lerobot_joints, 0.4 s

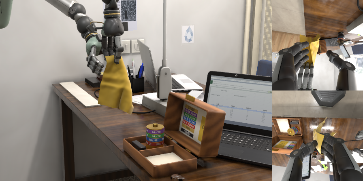R joints 109 1 -115 98 -71 15 83, 474 2 277, 3 -13 -99, -20 97 -14, 0, tips 0 -8 144, 23 7 146, 0 9 146, -23 8 146. L joints 82 68 -113 116 -20 11 -32, 477 154 222, 21 -74 -64, 96 27 0, 49, tips 0 34 145, 23 -32 147, 0 -32 146, -23 -33 147. Torso joints 829. Base. Camera 113 -1430 529, 28 93 -24, 96 -29 0
{"right_j1.pos": 109.2, "right_j2.pos": 1.5, "right_j3.pos": -115.0, "right_j4.pos": 98.0, "right_j5.pos": -71.3, "right_j6.pos": 14.5, "right_j7.pos": 82.5, "right_grip.pos": 0, "right_thumb_x.pos": 0.0, "right_thumb_y.pos": -8.2, "right_thumb_z.pos": 143.6, "right_index_x.pos": 23.0, "right_index_y.pos": 6.5, "right_index_z.pos": 145.8, "right_middle_x.pos": 0.0, "right_middle_y.pos": 8.6, "right_middle_z.pos": 146.4, "right_ring_x.pos": -23.0, "right_ring_y.pos": 7.9, "right_ring_z.pos": 145.7, "left_j1.pos": 81.8, "left_j2.pos": 68.4, "left_j3.pos": -113.2, "left_j4.pos": 115.7, "left_j5.pos": -20.4, "left_j6.pos": 11.1, "left_j7.pos": -32.0, "left_grip.pos": 39, "left_thumb_x.pos": 0.0, "left_thumb_y.pos": 34.5, "left_thumb_z.pos": 145.0, "left_index_x.pos": 23.0, "left_index_y.pos": -32.5, "left_index_z.pos": 146.8, "left_middle_x.pos": 0.0, "left_middle_y.pos": -32.5, "left_middle_z.pos": 146.4, "left_ring_x.pos": -23.0, "left_ring_y.pos": -32.7, "left_ring_z.pos": 146.5, "t1.pos": 829.1, "forward.pos": 0.0, "left.pos": 0.0, "turn_left.pos": 0.0}

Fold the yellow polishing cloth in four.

{"right_j1.pos": 108.5, "right_j2.pos": 1.3, "right_j3.pos": -114.2, "right_j4.pos": 97.1, "right_j5.pos": -72.5, "right_j6.pos": 15.0, "right_j7.pos": 87.1, "right_grip.pos": 0, "right_thumb_x.pos": 0.0, "right_thumb_y.pos": -7.4, "right_thumb_z.pos": 143.3, "right_index_x.pos": 23.0, "right_index_y.pos": 6.0, "right_index_z.pos": 145.8, "right_middle_x.pos": 0.0, "right_middle_y.pos": 6.8, "right_middle_z.pos": 145.6, "right_ring_x.pos": -23.0, "right_ring_y.pos": 8.5, "right_ring_z.pos": 145.6, "left_j1.pos": 81.8, "left_j2.pos": 68.4, "left_j3.pos": -113.2, "left_j4.pos": 115.7, "left_j5.pos": -20.4, "left_j6.pos": 11.1, "left_j7.pos": -32.0, "left_grip.pos": 40, "left_thumb_x.pos": 0.0, "left_thumb_y.pos": 34.8, "left_thumb_z.pos": 145.0, "left_index_x.pos": 23.0, "left_index_y.pos": -33.5, "left_index_z.pos": 146.7, "left_middle_x.pos": 0.0, "left_middle_y.pos": -33.5, "left_middle_z.pos": 146.4, "left_ring_x.pos": -23.0, "left_ring_y.pos": -33.5, "left_ring_z.pos": 146.5, "t1.pos": 829.1, "forward.pos": 0.1, "left.pos": 0.0, "turn_left.pos": 0.0}
